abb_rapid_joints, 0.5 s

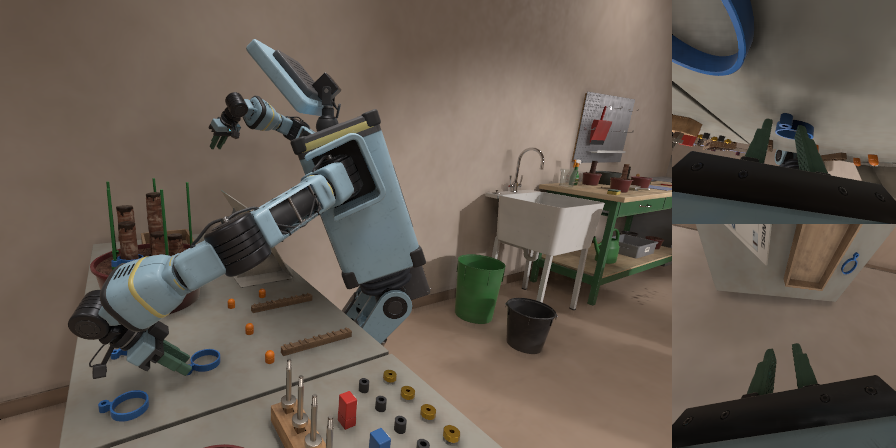R joints 140 55 -93 104 70 -99 -102, 559 -370 1206, 52 -37 -77, 58 81 0, 24. L joints 85 57 -92 59 -70 102 -155, 374 471 788, -63 -32 -71, 44 -90 0, 33. Torso joints 442. Base. Camera 56 1169 1301, 0 -97 -25, -100 -1 4
T_ROB_R: MoveAbsJ [140.1,54.6,-92.9,103.9,70.2,-99.4,-101.7], vmax, fine, tool0;
T_ROB_R: g_MoveTo 23.8;
T_ROB_L: MoveAbsJ [85.2,57.2,-91.5,58.9,-69.9,101.9,-154.9], vmax, fine, tool0;
T_ROB_L: g_MoveTo 32.7;
Set_torso [441.8];
Set_base [0.0,0.0,0.0];

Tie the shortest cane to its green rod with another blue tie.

T_ROB_L: MoveAbsJ [84.3,56.2,-91.5,57.4,-70.1,101.1,-155.8], vmax, fine, tool0;
T_ROB_L: g_MoveTo 0.0;
Set_base [0.1,-0.1,0.0];
